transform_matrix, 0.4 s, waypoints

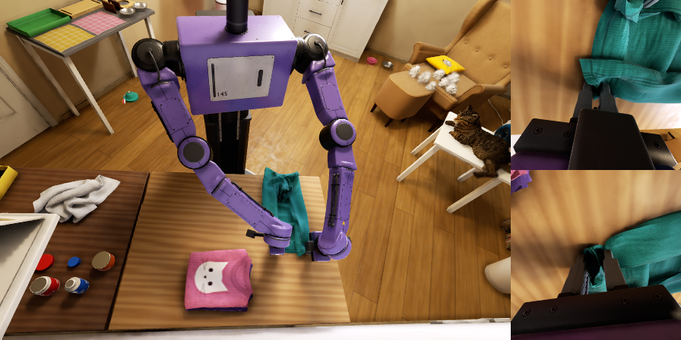R 539 61 16, -8 16 -98, -97 22 12, 26. L 583 183 16, -19 -1 -98, -96 22 18, 15. Base. Camera 743 -157 883, -52 22 -82, 25 96 10
right matrix: -0.240 -0.967 -0.082 0.539 -0.960 0.225 0.165 0.061 -0.141 0.118 -0.983 0.016; gripper: 0.026
left matrix: -0.217 -0.957 -0.191 0.583 -0.975 0.223 -0.013 0.183 0.055 0.183 -0.982 0.016; gripper: 0.015
base: 0.000 0.000 0.000

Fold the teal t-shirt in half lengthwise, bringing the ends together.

right matrix: -0.241 -0.967 -0.083 0.539 -0.960 0.225 0.166 0.061 -0.142 0.119 -0.983 0.014; gripper: 0.009
left matrix: -0.217 -0.959 -0.182 0.578 -0.975 0.223 -0.014 0.185 0.054 0.175 -0.983 0.014; gripper: 0.007
